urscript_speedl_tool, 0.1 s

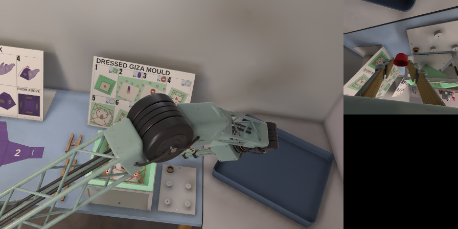R 159 1025 771, -67 67 32, -43 0 -90, 54. Camera 1126, 7 73 67, 99 -10 0

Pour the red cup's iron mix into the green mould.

speedl(in_tool([-0.203, 0.123, -0.087, 0.00, 0.00, 0.00]), a=5)
rq_move(177)
